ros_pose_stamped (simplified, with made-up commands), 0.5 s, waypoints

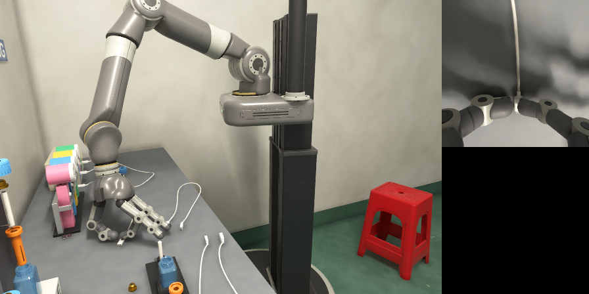R 472 375 10, -9 19 -98, -98 16 12, 4, tips 0 -15 158, 30 124 158, 0 13 160, -30 124 157. Base. Camera 234 1105 462, -6 -96 -28, -100 7 -4
pose: {position: {x: 0.4718, y: 0.3753, z: 0.0097}, orientation: {x: -0.642, y: 0.759, z: 0.102, w: 0.026}}
gripper: {position: 0.0045}
thumb: {thumb_x: 0.0000, thumb_y: -0.0150, thumb_z: 0.1576}
index: {index_x: 0.0303, index_y: 0.1237, index_z: 0.1579}
middle: {middle_x: 0.0000, middle_y: 0.0128, middle_z: 0.1596}
ring: {ring_x: -0.0303, ring_y: 0.1244, ring_z: 0.1570}
base: {forward: 0.0000, left: 0.0000, turn_left: 0.000}

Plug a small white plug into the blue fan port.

pose: {position: {x: 0.4685, y: 0.3639, z: 0.0077}, orientation: {x: -0.641, y: 0.762, z: 0.080, w: 0.045}}
thumb: {thumb_x: 0.0000, thumb_y: -0.0153, thumb_z: 0.1576}
index: {index_x: 0.0303, index_y: 0.1262, index_z: 0.1555}
middle: {middle_x: 0.0000, middle_y: 0.0129, middle_z: 0.1606}
ring: {ring_x: -0.0303, ring_y: 0.1243, ring_z: 0.1570}
